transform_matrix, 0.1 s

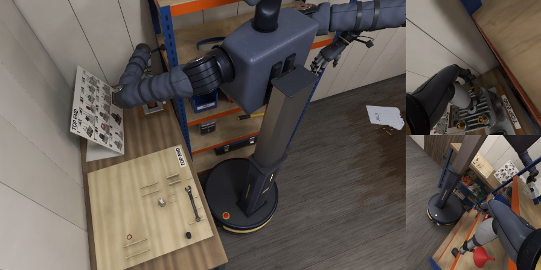R 17 -466 243, 0 0 -100, 13 99 0, 96, tips 15 -12 123, 21 106 124, 4 106 125, -13 107 122, -28 104 102. L 624 206 190, 1 0 -100, -98 18 -1, 30, tips 15 -24 124, 24 -69 125, 6 -69 125, -10 -40 66, -21 -39 59. Base. Camera -430 560 1135, 47 -30 -83, -59 -81 -4
right matrix: -0.991 0.131 -0.001 0.017 0.131 0.991 0.003 -0.466 0.002 0.002 -1.000 0.243; gripper: 0.096; thumb: 0.015 -0.012 0.123; index: 0.021 0.106 0.124; middle: 0.004 0.106 0.125; ring: -0.013 0.107 0.122; little: -0.028 0.104 0.102
left matrix: -0.180 -0.984 0.005 0.624 -0.984 0.180 -0.001 0.206 0.000 -0.006 -1.000 0.190; gripper: 0.030; thumb: 0.015 -0.024 0.124; index: 0.024 -0.069 0.125; middle: 0.006 -0.069 0.125; ring: -0.010 -0.040 0.066; little: -0.021 -0.039 0.059
base: 0.000 0.000 0.000

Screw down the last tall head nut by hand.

right matrix: -0.991 0.131 -0.002 0.018 0.131 0.991 0.003 -0.467 0.002 0.003 -1.000 0.242
left matrix: 0.074 -0.997 0.015 0.625 -0.997 -0.074 -0.001 0.206 0.002 -0.015 -1.000 0.191; index: 0.024 -0.070 0.125
